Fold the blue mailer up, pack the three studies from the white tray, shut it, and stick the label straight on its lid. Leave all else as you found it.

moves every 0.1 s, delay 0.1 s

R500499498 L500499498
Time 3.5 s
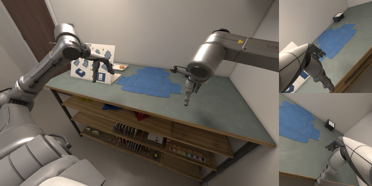C537 R561580355500600500553500585104t509490633i525612635m507613635r489613631e617526281 L451570384500600500447500415104t509510633i525388635m507387635r489387631e378571324 E533537

R500498498 L500498498
R500495499e499497501 L500495499e500496501
R501491499e499493501 L500490499e500491501
R501487499e500489501 L501486498e500487500
R500483498e500486502 L501483498e500484500
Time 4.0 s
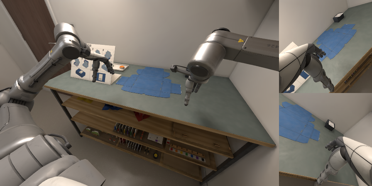C537 R561580355500600500553500585104t509490633i525612635m507613635r489613631e617526281 L451569384500600500447500415104t509510633i525388635m507387635r489387631e378571324 E533537

R500480498e499482502 L500480498e500481500
R500478498e499479501 L500477498e500478501
R500474499e499477500 L500473499e501475502
R500473499e499478501 L500473499e501475502
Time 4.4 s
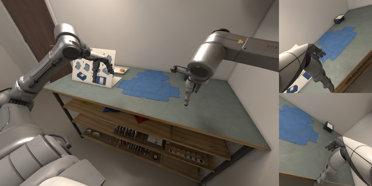C537 R560580355500600500553500585104t509490633i525612635m507613635r489613631e617526281 L451569384500600500447500415104t509510633i525388635m507387635r489387631e378571324 E533537

R501475498e499478501 L500475498e500476501
R501476498e499479501 L500476498e500477501
R500478499e499481501 L500478498e500479500
R500479499e499481501 L501479498e500479501
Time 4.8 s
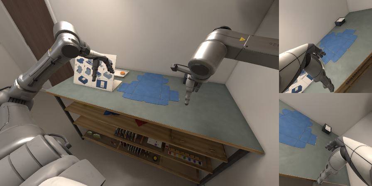C537 R561579355500600500553500585104t509490633i525612635m507613635r489613631e617525281 L451568384500600500447500415104t509510633i525388635m507387635r489387631e378570324 E533537

R500482498e499483501 L501481498e500481500
R500482498e499483501 L500481499e501482500
R500480498e499482501 L500479499e501481501
R500480499e499482501 L500480498e500481500
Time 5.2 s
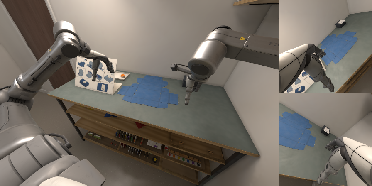C537 R560579355500600500553500585104t509490633i525612635m507613635r489613631e617525281 L451568384500600500447500415104t509510633i525388635m507387635r489387631e378570324 E533537

R501480499e499483501 L500481498e500481500
R501482498e500484501 L500482498e500483500
R500481498e500483501 L501481498e501482501
R500481498e499482502 L501480498e501481501
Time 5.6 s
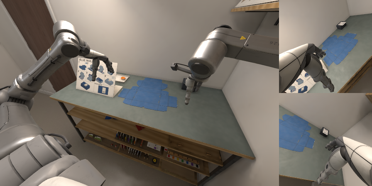C537 R561578355500600500553500585104t509490633i525612635m507613635r489613631e617525281 L451568384500600500447500415104t509510633i525388635m507387635r489387631e378570324 E533537

R500478498e499480502 L500478498e500478500
R500477498e499479501 L500476498e500477500
R500478498e499480501 L500477498e500478501
R501480499e499482501 L500479498e500480501
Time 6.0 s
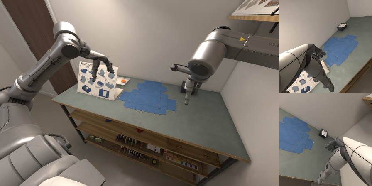C537 R560579355500600500553500585104t509490633i525612635m507613635r489613631e617525281 L451568384500600500447500415104t509510633i525388635m507387635r489387631e378570324 E533537

R501480499e499483501 L500480499e500481501
R500499499 L500499499
R500499499
hold
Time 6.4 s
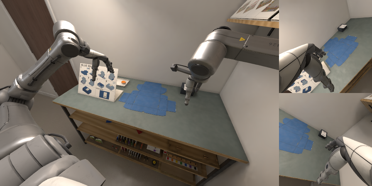C537 R560579355500600500553500585104t509490633i525612635m507613635r489613631e617525281 L451567384500600500447500415104t509510633i525388635m507387635r489387631e378570324 E533537

hold
hold
L501499498
R501504498e499506501 L501504498e500504501
R500512498e499514501 L500511498e500512500
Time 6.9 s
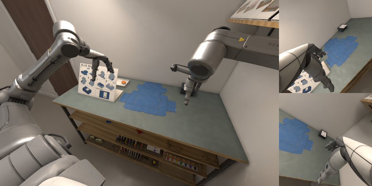C537 R560579355500600500553500585104t509490633i525612635m507613635r489613631e617525281 L451567384500600500447500415104t509510633i525388635m507387635r489387631e378570324 E533537

R500517498e499520502 L500516498e500517501
R500515499e499518501 L500515499e501516501
R501509498e499512501 L500510498
R501502498
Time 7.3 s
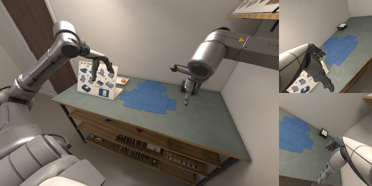C537 R560579355500600500553500585104t509490633i525612635m507613635r489613631e617525281 L451568384500600500447500415104t509510633i525388635m507387635r489387631e378570324 E533537

hold
L501498498
hold
L500499499
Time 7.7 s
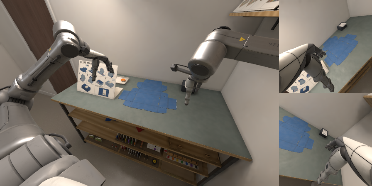C537 R560579355500600500553500585104t509490633i525612635m507613635r489613631e617525281 L451567384500600500447500415104t509510633i525388635m507387635r489387631e378570324 E533537

B501503502
R500499498 B505511510
B511523521
B516535532
